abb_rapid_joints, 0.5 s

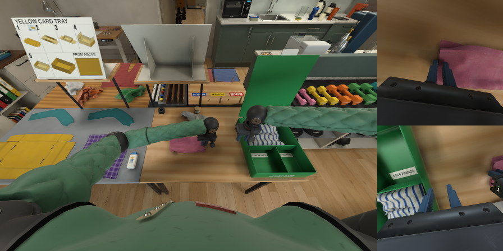R joints 80 68 -108 131 68 -72 67, 524 -313 132, 0 0 -100, 0 100 0, 33. L joints 46 18 -80 106 48 -101 82, 558 -104 14, 0 9 -100, 1 100 9, 13. Torso joints 832. Base. Head 0 52. Camera 137 -5 763, 61 0 -79, 0 -100 0
T_ROB_R: MoveAbsJ [79.9,68.0,-107.9,131.1,68.1,-72.5,67.3], vmax, fine, tool0;
T_ROB_R: g_MoveTo 32.8;
T_ROB_L: MoveAbsJ [46.0,17.6,-79.9,105.6,47.5,-100.6,81.5], vmax, fine, tool0;
T_ROB_L: g_MoveTo 13.2;
Set_torso [831.7];
Set_base [0.0,0.0,0.0];
Set_head [0.1,51.9];

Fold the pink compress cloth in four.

T_ROB_L: MoveAbsJ [45.5,18.7,-78.7,107.2,47.7,-98.7,81.1], vmax, fine, tool0;
T_ROB_L: g_MoveTo 11.4;
Set_head [0.0,51.8];
